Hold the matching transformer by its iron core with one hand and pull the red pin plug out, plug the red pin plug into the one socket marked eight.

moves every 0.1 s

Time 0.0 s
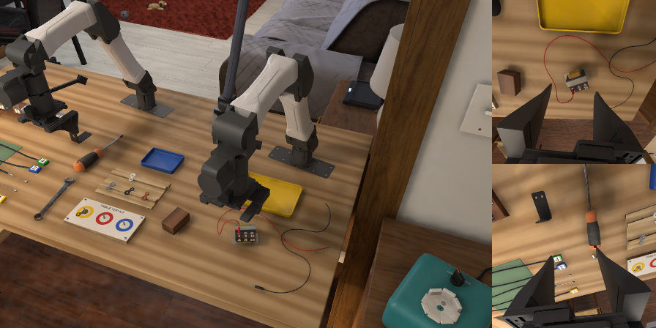C540 R372687512502600502587499450075 L501689438500600502587501450075

hold
L500500501498499500500
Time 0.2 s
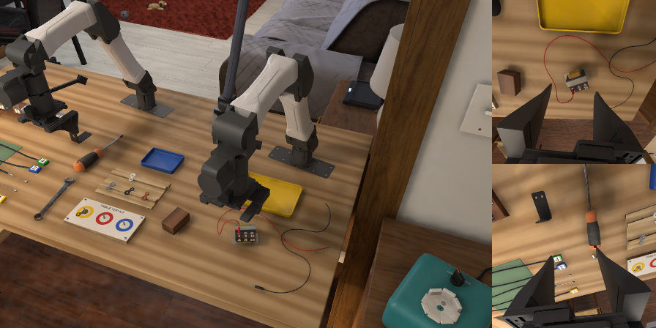C540 R372687512502600502587499450075 L501689438500600502587501450075

L499500503494497500500
L499501506490494500500
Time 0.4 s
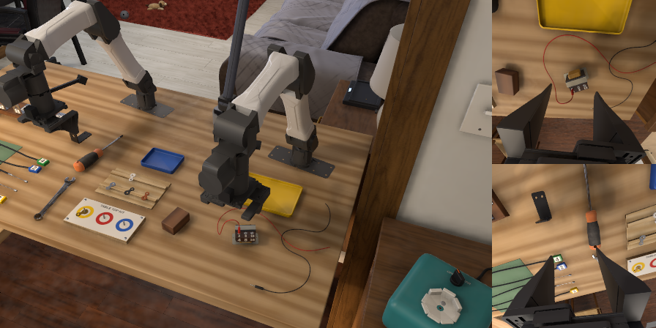C540 R372687512502600502587499450075 L501690439501600497588498453075

L498501508486492500500
L497502509483491500500
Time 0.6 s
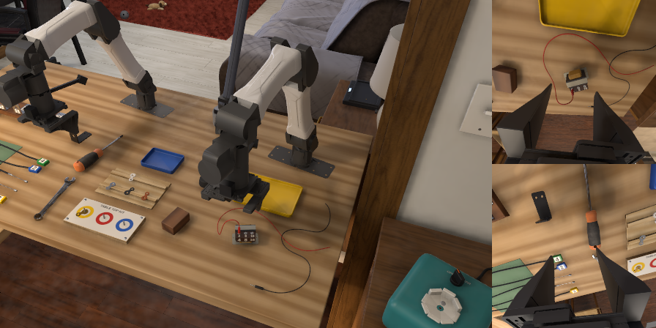C540 R372687512502600502587499450075 L500690441501599487591494458075

L498504509482491501500
L499506508482490503500
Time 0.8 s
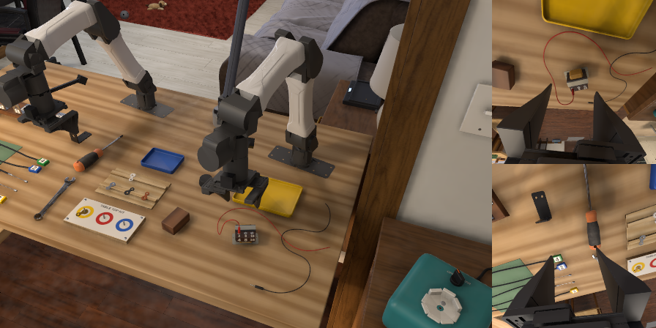C540 R372687512502600502587499450075 L499691443501597475593490465075

L500507507483489504500
L500508506483489504500
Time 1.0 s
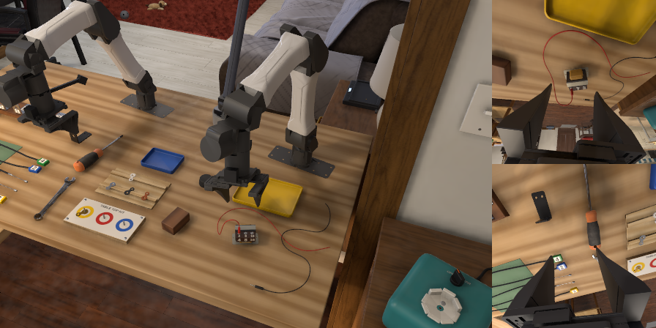C540 R372687512502600502587499450075 L499693444501593464596489474075

L500509504483490505500
L501510502483490506500
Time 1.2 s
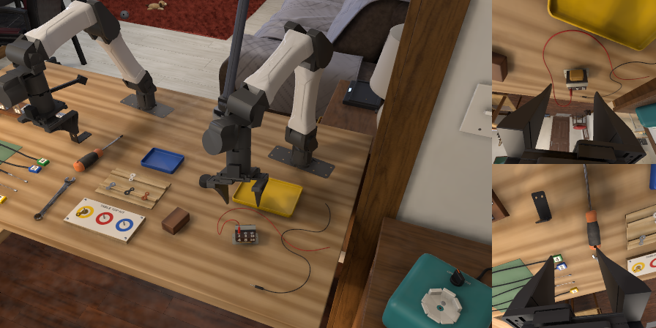C540 R372687512502600502587499450075 L499695445500589454598490481075

L502511501484490506500
L502512500484490506500
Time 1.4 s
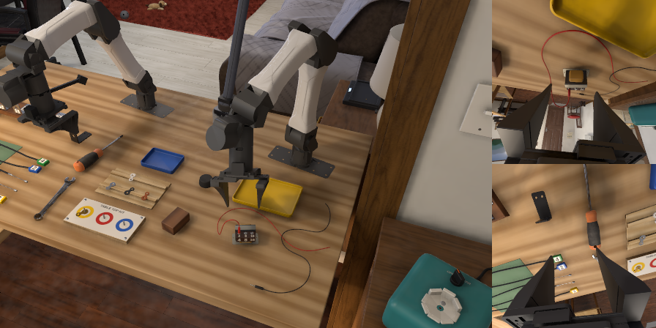C540 R372687512502600502587499450075 L500697445500583444599493489075

L502513498484490507500
L502513497486491506500
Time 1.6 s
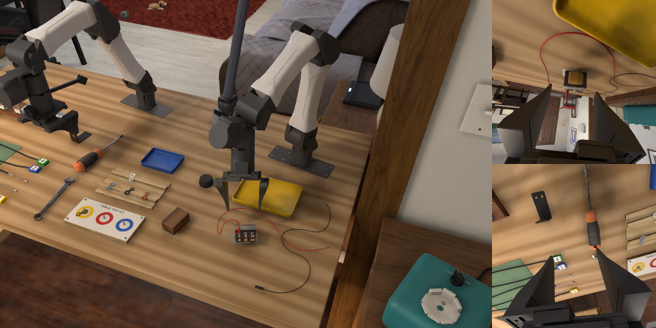C540 R372687512502600502587499450075 L500700444500577436600497496075

L503511497488492505500
L502506498492495503500
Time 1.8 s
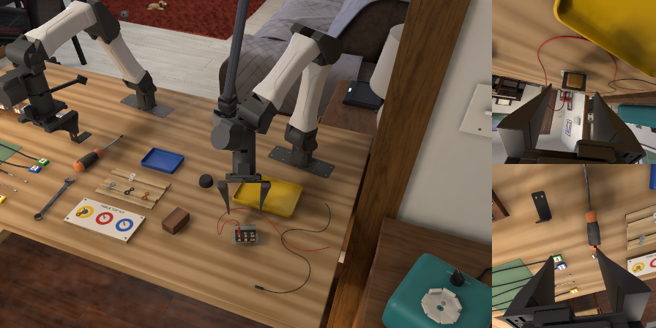C540 R372687512502600502587499450075 L500702444502572431600499501075

L501502499
hold
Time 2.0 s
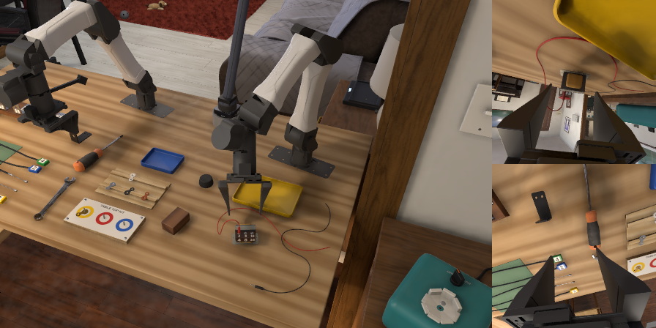C540 R372687512502600502587499450075 L501702443502571430600500502075

hold
L501500499500499500493
L502505492501500501500
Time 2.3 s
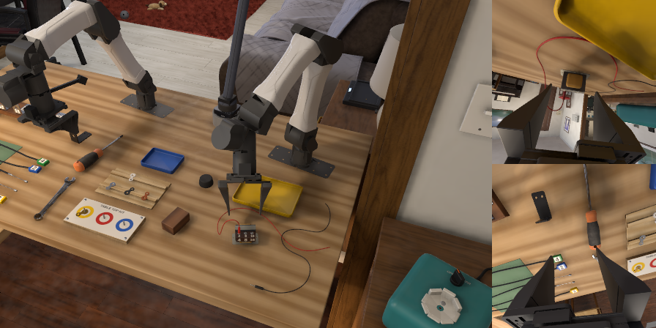C540 R372687512502600502587499450075 L501702443502571430600500503075

L501510484502501501500
L502515480502501501500
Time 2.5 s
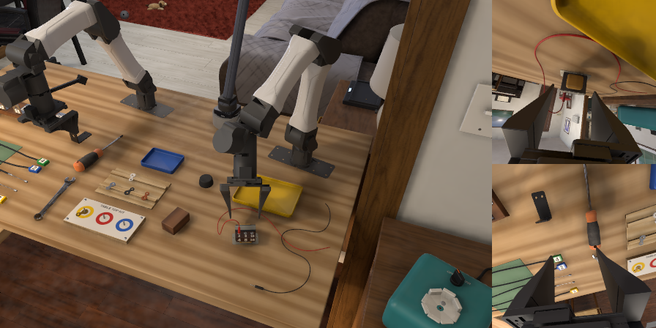C540 R372687512502600502587499450075 L501704440501572431600501502068

L501516480
L500514484
